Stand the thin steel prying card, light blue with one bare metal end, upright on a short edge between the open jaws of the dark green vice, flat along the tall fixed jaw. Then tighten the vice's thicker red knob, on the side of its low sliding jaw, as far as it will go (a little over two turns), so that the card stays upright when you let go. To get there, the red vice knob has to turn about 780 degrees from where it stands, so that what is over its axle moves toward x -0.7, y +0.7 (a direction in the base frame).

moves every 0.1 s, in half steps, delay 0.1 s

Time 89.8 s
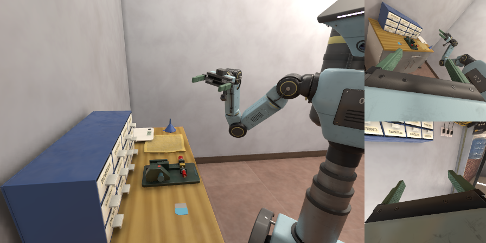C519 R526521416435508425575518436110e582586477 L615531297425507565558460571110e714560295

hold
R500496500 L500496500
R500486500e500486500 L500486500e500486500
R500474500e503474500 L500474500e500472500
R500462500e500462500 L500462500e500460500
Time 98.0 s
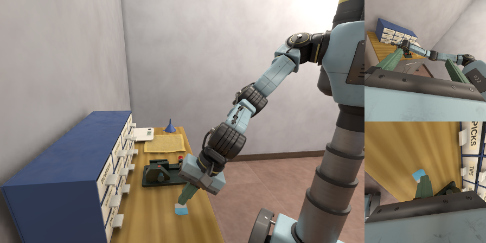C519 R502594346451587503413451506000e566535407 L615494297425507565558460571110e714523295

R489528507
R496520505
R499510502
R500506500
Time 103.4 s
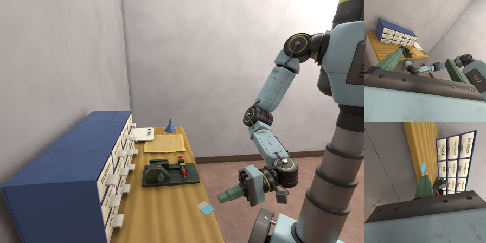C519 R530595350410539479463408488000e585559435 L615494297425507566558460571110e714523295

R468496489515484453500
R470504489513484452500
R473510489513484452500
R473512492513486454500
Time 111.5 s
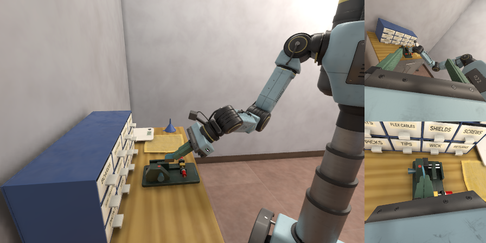C519 R496578381424564502482476595000e587560434 L615494297425507565558460571110e714523295

R486534502482508491500
R494524498488504496500
R497514498494502498500
hold
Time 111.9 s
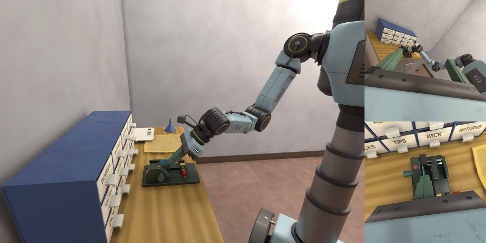C519 R492585382429570496487493599000e586560433 L615494297425507565558460571110e714523295

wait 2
R500500500
R498504499
R495508496500502500500
R495512493
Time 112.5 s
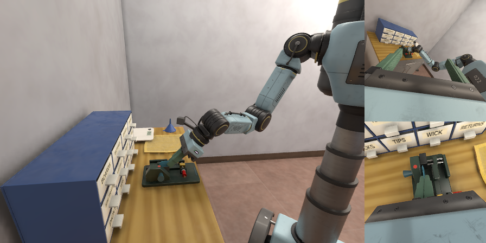C519 R492586382429570496487493599000e586560432 L615494297425507565558460571110e714523295

R495514493
R497512495
R500510497500502500500
R500508500
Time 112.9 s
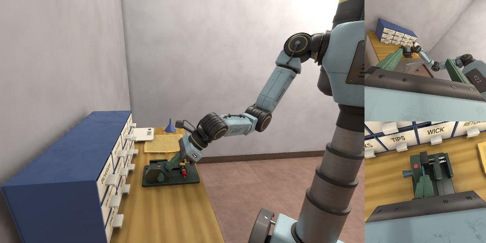C519 R491589381429570496488493599000e586559431 L615494297425507565558460571110e714523295

R500506500
hold
hold
R500502500500500500510
hold
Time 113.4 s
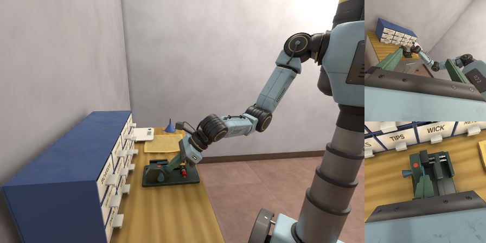C519 R491590381429570497489493599000e586559431 L615494297425507565558460571110e714523295

hold
hold
hold
R501498498
R506494499
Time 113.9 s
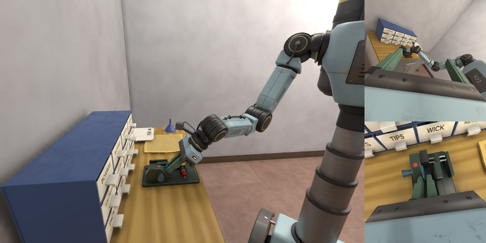C519 R491590381429570497489493599010e586559431 L615494297425507565558460571110e714523295

R512488502
R516484505499506494500
R518482509497518490500
R516482515492532484522
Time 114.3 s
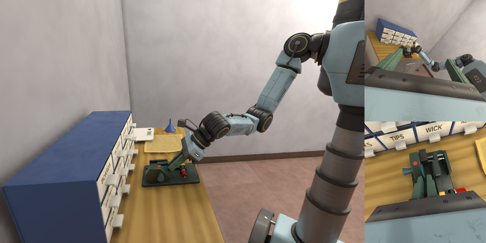C519 R494587382431573500495494600010e588560430 L615494297425507565558460571110e714523295

R517482524490544477500e488486460
R516482528488554470500e479478453
R516484531488558467500
R515484530488560467500
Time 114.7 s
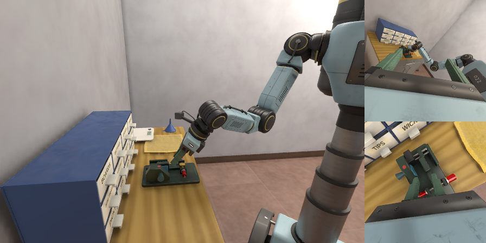C519 R498583388451586516531501595032e584556420 L615494297425507565558460571110e714523295

R515486530488560467500
R513492528488560467500
R509500530487558469500
R506508531487558469500
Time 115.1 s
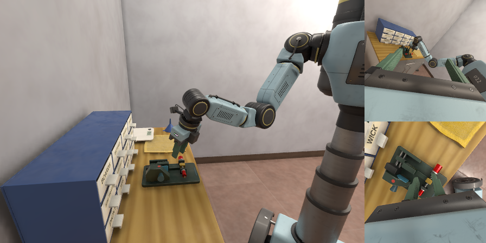C519 R500582394482596522569497572032e577547411 L615494297425507565558460571110e714523295

R503514531488560467500
R502518530488560467500
R502518530487558469500
R502516527487554472500
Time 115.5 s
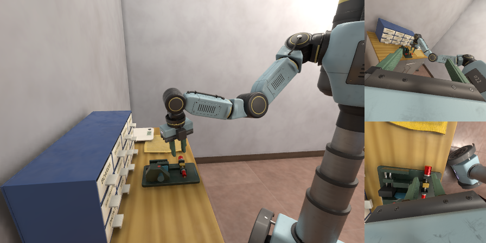C519 R501585401514598513592482536032e566537411 L615494297425507565558460571110e714523295

R500514523490548474500
R499510517492536481500
R500506510494520488500
R502502504497508495500
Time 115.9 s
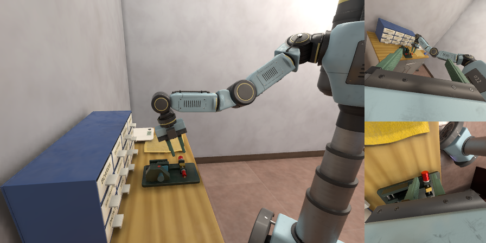C519 R501588405530595501595470513032e559530415 L615494297425507565558460571110e714523295

hold
R500502500
R500502500502500501500
hold
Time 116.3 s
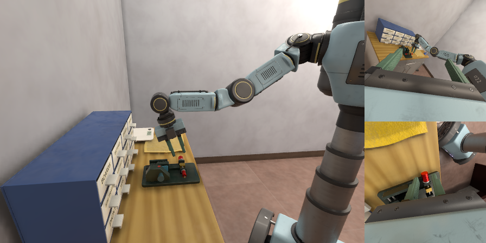C519 R501588405531595500595469511032e558529416 L615494297425507565558460571110e714523295

R500500500500500500500
hold
hold
R502506501500500500496
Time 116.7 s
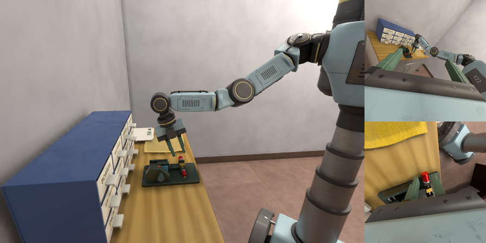C519 R501588405531595500595469511032e558529416 L615494297425507565558460571110e714523295

R504514501
R507524501
R509530502
R506528502
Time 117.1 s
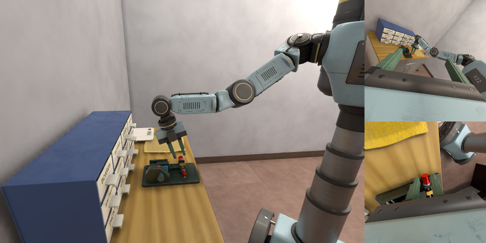C519 R502592405531595500595469511028e558531417 L615494297425507565558460571110e714523295

R504520501500502500496
R502508501499502504500
R500504500498500509496
R498502499499500520500
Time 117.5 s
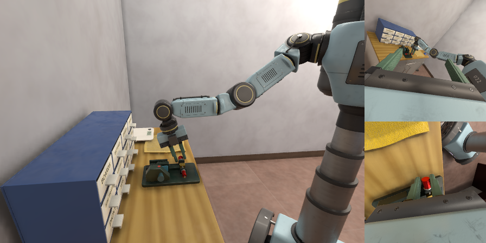C519 R503595405528596499595472510020e561534416 L615494297425507565558460571110e714523295

R497502500497500533496
R497504500494500546500
R497504500493500556500
R497504500494500565500
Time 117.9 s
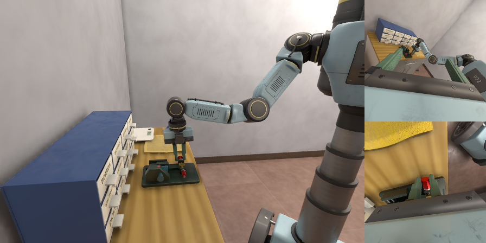C519 R502595405496600495599505511020e578549413 L615494297425507566558460571110e714523295

R497504500493502569500
R497504500492502571500
R496504502494502572500
R498504503494502572500
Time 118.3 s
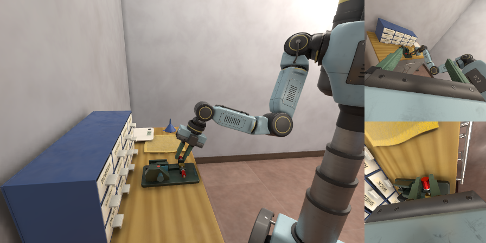C519 R501594405446583490583555509020e604562415 L615494297425507566558460571110e714523295

R498504503492502571500e605528538
R499504504494502565500
R499504504493502556500
R500504503495502542500
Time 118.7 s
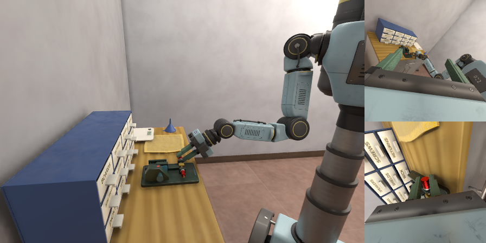C519 R501593405415551486550586505020e620566421 L615494297425507566558460571110e714523295

R502504504497502526510
R502504504498502512507
R502504504500502500500
R500506500502500484500
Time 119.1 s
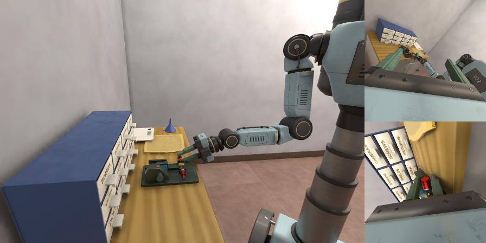C519 R501593405407534486534594503027e625567424 L615494297425507565558460571110e714523295

R500506500504500470500
R501508498505500453500
R504508498506500438500e438490476
R504508498508500429500
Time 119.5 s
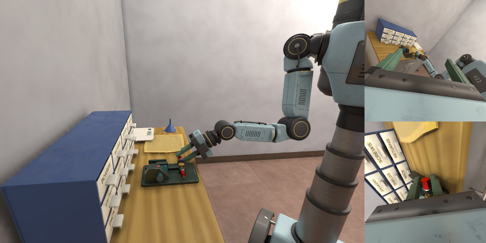C519 R501594405423562488562578506027e617565420 L615494297425507565558460571110e714523295

R506506499509498425500
R506502499509498425500
R506500499507500427500
R506500499507500427500
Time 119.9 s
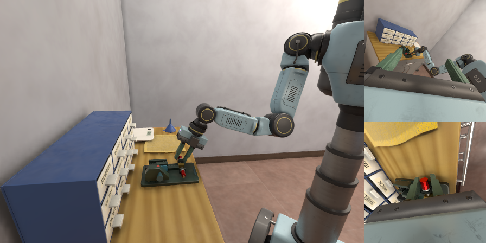C519 R501595405460591492591540510027e600561415 L615494297425507565558460571110e714523295

R506498499507500424500
R506496499507498431500
R506496499506498441500
R506498499505500455500
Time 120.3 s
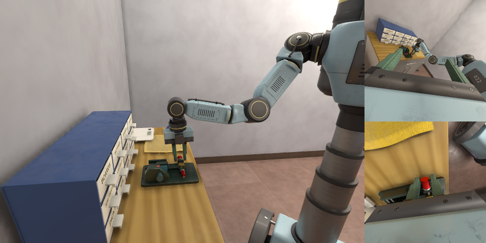C519 R502595405516599498598484511027e568541414 L615494297425507565558460571110e714523295

R503500500504500470500
R503502500501498486496
R501500498500500500500
R501502498498500512496
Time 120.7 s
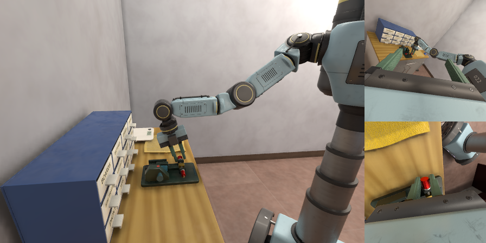C519 R502595406530596500595471511023e559532417 L615494297425507565558460571110e714523295

R501504498497500526500
R500504500496500540496
R498506499494500552500
R498506499494500559500
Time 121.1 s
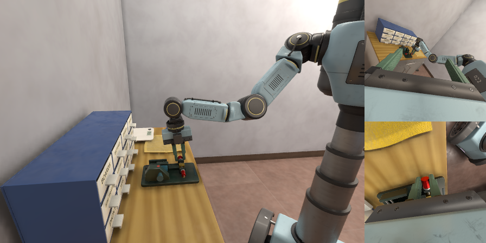C519 R502595405502600497599499511020e575547413 L615494297425507566558460571110e714523295

R497506500493500566500
R497506500492502571500
R499506502493502573500
R499506502491502572500e624546530
